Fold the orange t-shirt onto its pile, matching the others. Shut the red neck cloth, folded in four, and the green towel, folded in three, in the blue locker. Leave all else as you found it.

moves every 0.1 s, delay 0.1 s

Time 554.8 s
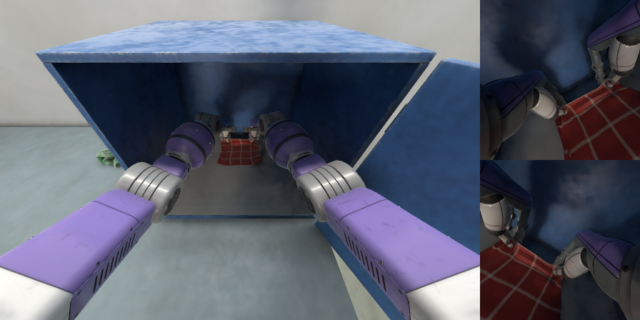C544 R515611399487597520492479597000t515538625i522551626m508553626r487547622e544563294 L487611399514597520494521402000t516462624i521449626m506449624r487453622e459564293 E500545

Rt501494499i500514501m498513499r499520500 Lt499505499i500486501m498485501r500480500
Rt502484500i500519500m501514499r500520499 Lt499516500i500481500m499485501r499480499
Rt502481500i500522499m501518500r501514499 Lt499520501i500480499m499482501r501487499
Rt500486501i500512499m500510501r501507499 L500500500t499514501i500489499m500491501r501493500
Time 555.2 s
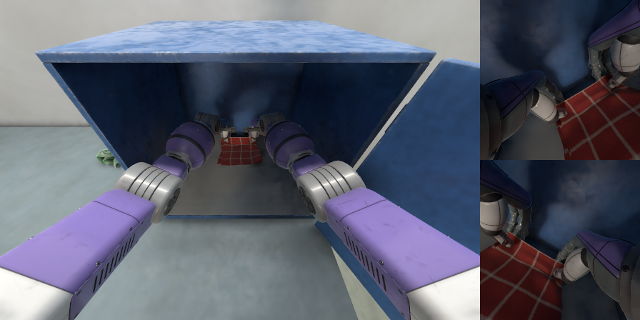C544 R515611399486597520492479597019t515530624i521565626m504565625r487567622e544563294 L487611399513597520494521402019t515469624i521435626m504435625r487433622e459564293 E500545

Rt500496500i500503499m501504500 Lt500504500i500497499
Ri500498500r500501500 Li500501500r500498500
Rm500499500 Lm500501500
hold
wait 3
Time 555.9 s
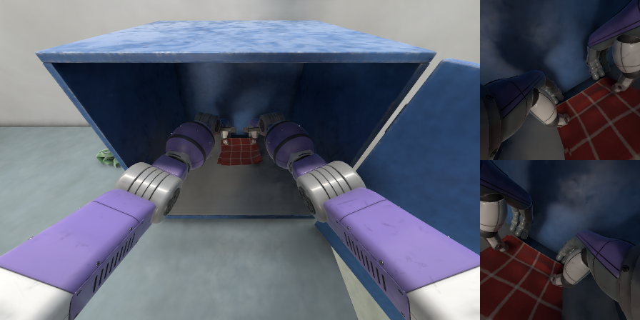C544 R515611399486597520492479597034t515522624i521571625m504571625r487571622e544563294 L487611399513597520494521402034t515478624i521429625m504429625r487428622e459564293 E500545

hold
R500497499 L500497499
R500493499 L500493499
R500488498 L500489498
R500485497 L500486498
R501485497 L500485497
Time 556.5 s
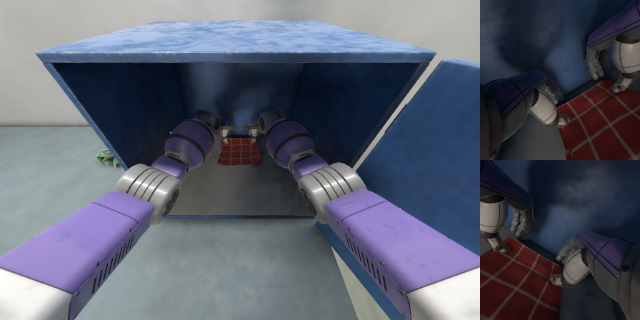C544 R515608398486597520492479597034t515522624i521571625m504571625r487571622e545564294 L487608398514597520494521402034t515478624i521429625m504429625r487428622e458565293 E500545

R501485498 L500484497
R500487498 L500487498
R500491499 L500492499
R500496500 L500495499
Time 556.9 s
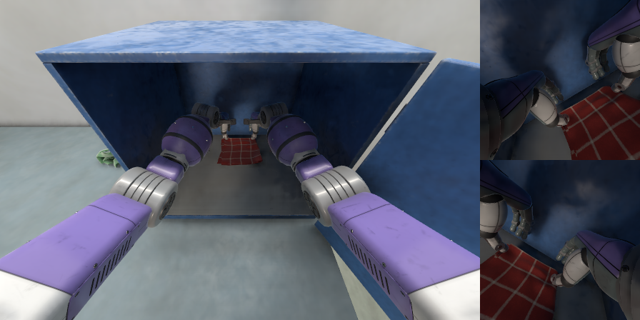C544 R515602397486597520492479597034t515522624i521571625m504571625r487571622e547566293 L487602397513597520494521402034t515478624i521429625m504429625r487428622e456566292 E500545

R500498500
L500500500
hold
B499500500
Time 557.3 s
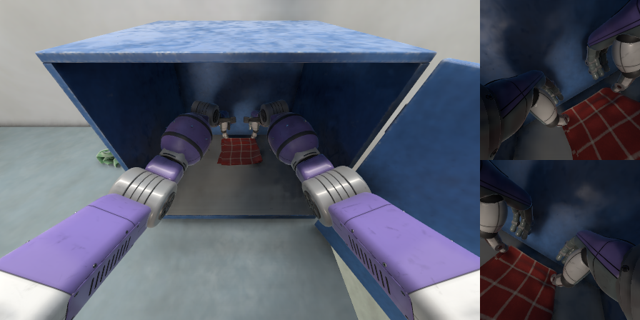C544 R515601397486597520492479597034t515522624i521571625m504571625r487571622e547566293 L487601397513597520494521402034t515478624i521429625m504429625r487428622e456566292 E500545

B495500500
B488500500
B479500500
B470500500
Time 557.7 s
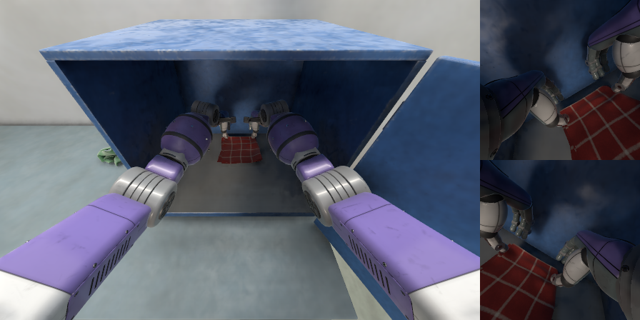C545 R515601397486597519492479598034t515522624i521571625m504571625r487571622e547565293 L487601397513597520494521402034t515478624i521429625m504429625r487428622e456566293 E500545

B462500500
B455501500
B449501500
B443501500
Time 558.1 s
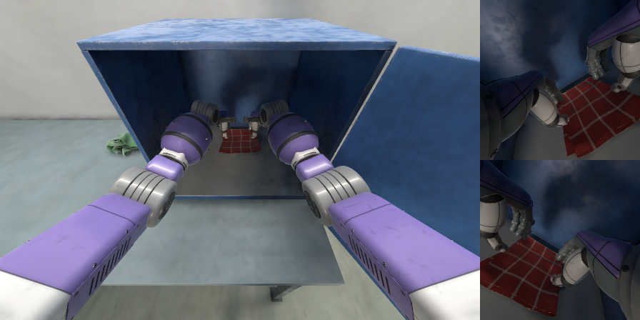C545 R515601397486597520492479597034t515522624i521571625m504571625r487571622e547566296 L487601397513597520494521402034t515478624i521429625m504429625r487428622e456566295 E500545

B438500500
B435500500
B432501500
B431501499
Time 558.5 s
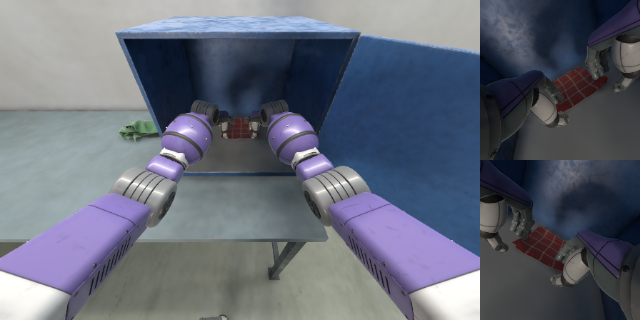C544 R515601397486597520492479597034t515522624i521571625m504571625r487571622e547566297 L487601397513597520494521402034t515478624i521429625m504429625r487428622e456566296 E500545

B429501499
B430500500
B432500500
B435500500
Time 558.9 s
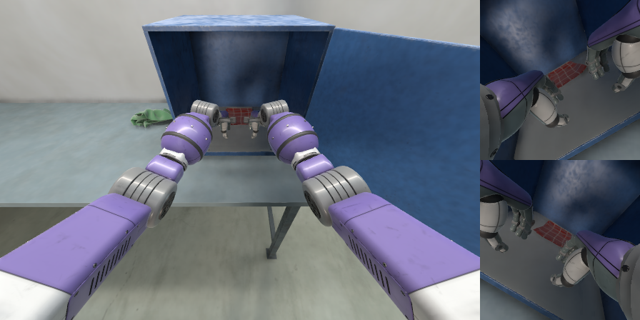C544 R515601397486597520492479597034t515522624i521571625m504571625r487571622e547566297 L487601397514597520494521402034t515478624i521429625m504429625r487428622e456566297 E500545

B440501500
L500501501 B445501500
B451501500
B458500500
